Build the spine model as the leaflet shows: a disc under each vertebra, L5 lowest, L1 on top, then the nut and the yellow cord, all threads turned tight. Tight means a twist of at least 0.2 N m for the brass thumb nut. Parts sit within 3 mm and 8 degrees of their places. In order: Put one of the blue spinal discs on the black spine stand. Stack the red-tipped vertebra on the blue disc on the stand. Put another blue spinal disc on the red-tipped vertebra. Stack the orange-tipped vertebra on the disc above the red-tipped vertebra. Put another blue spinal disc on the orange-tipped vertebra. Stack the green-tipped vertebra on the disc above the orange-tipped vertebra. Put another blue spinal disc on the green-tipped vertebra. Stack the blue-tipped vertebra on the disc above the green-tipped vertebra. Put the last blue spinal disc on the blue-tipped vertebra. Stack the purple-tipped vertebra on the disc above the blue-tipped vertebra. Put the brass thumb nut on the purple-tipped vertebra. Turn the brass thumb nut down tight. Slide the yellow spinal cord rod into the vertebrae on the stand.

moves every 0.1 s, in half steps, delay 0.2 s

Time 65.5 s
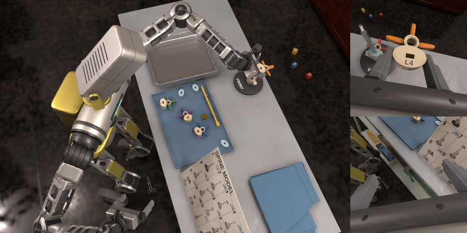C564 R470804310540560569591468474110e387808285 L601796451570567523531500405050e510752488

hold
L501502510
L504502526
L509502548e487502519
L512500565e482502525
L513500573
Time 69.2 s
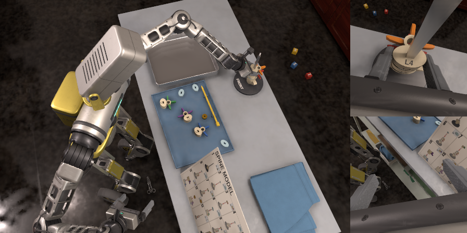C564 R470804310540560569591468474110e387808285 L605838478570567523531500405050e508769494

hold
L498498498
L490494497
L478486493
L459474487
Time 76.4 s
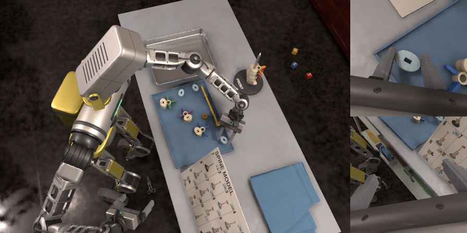C564 R470804310540560569591468474110e387808285 L563850389472576441409500542043e522786460

L523456547500448500500
L525462551498444500500
L527462550498444500500
L527464552500444502500
L525464553500444502500
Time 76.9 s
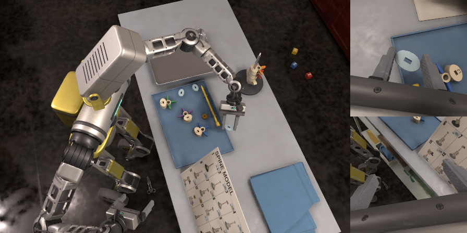C564 R470804310540560569591468474110e387808285 L570838402503576435400500496043e516776483

L525464555500444500500
L526462557500444500500e470454538
L526462557500444500500
L526464557500444500500
L526464559500444502500
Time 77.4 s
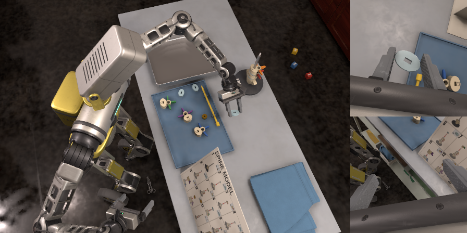C564 R470804310540560569591468474110e387808285 L576828415533575443413500450043e507765495

L526464559500442502500
L524464561500442500500
L522464561500442500500
L522464561500442500500
L522462561500444500500
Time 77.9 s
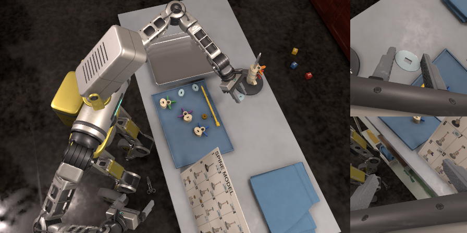C564 R470804310540560569591468474110e387808285 L583818433558575470455500411043e502760500

L520462561500444500500
L518464563502442500500e505478490
L518464561502442500500
L518462561500444500500
L516464561500444500500
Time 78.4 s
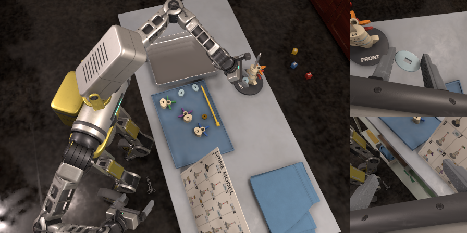C564 R470804310540560569591468474110e387808285 L588807449566575505507500400043e503756498

L514464559500444500500
L511466553500448500500
L509470548500454500500
L506478536500468500500
L503486522500480500500
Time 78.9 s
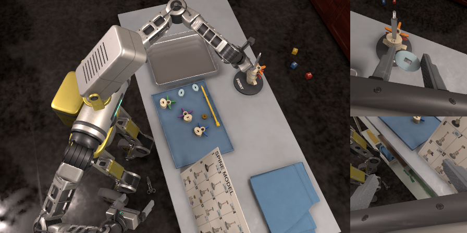C564 R470804310540560569591468474110e387808285 L591799464557576532550500413043e507752493

L503494510502490500500
hold
hold
hold
L508500507
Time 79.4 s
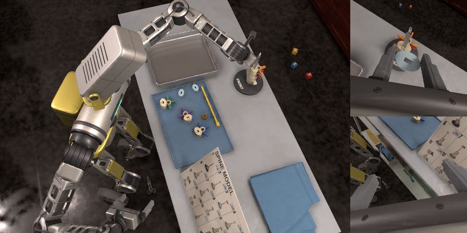C564 R470804310540560569591468474110e387808285 L592796468552575540561500421043e508751491

L519500517
L534502528e507496490
L546502537
L549500539
L542504535
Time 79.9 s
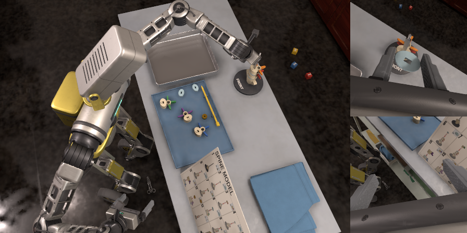C564 R470804310540560569591468474110e387808285 L599797474552576540561500421043e509751489

L527508522
L513512511500500500500
L504512504
L502512500
L500512500
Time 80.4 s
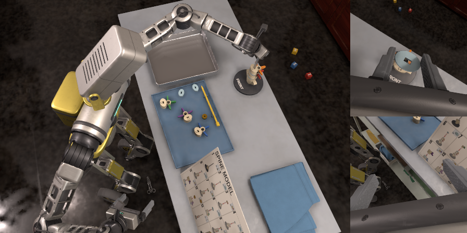C564 R470804310540560569591468474110e387808285 L606799479552576540561500421043e512753486

L500514500
L500518500
L500520500
L500520500
L498520500
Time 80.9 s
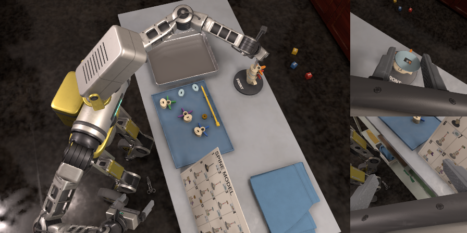C564 R470804310540560569591468474110e387808285 L606803479552576540561500421043e512755486

L500524500
L500530500
L500546500
L500560500
L500570500
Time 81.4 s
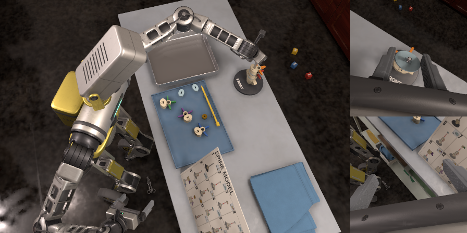C564 R470804310540560569591468474110e387808285 L606810479552576540561500421043e513758486

L500570500
L500562500
L500548498e505514492
L500534498e503504492
L500522500e502506496
